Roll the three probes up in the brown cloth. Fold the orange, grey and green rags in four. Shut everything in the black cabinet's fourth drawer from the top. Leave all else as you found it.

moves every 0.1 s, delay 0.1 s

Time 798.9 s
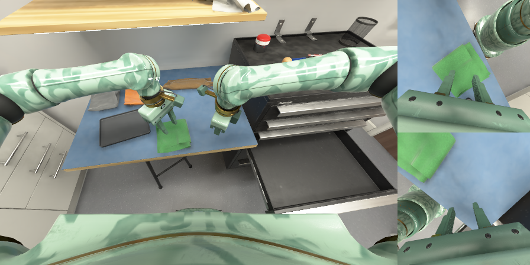C558 R520600318499599515542486590042e591533300 L474601318516598493444503418041e398545293 E500558

B512510494
B509508495
B506505497
B503502499
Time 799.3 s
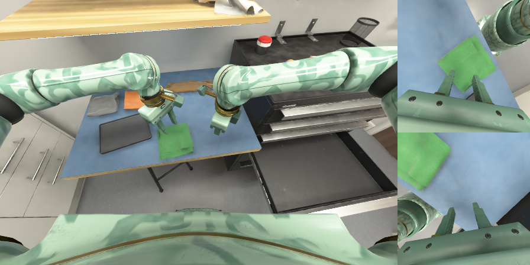C558 R520601318499599515542487590042e591533301 L474601318516598493444503418041e398545294 E500558

hold
hold
hold
hold
R498500498500503500500 L501500501500502500500
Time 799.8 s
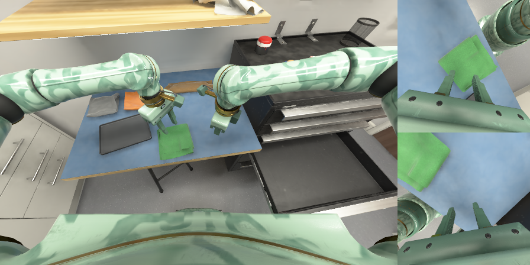C558 R520600318499599515542486590042e591533301 L474601318516598493444503418041e398545295 E500558

R496500496499507501500 L503500503499505500500
R493500495498511501500 L505500506499508501500
R490501494498514502500 L506501507499511501500
R489501494498515502500 L507502507499512501500
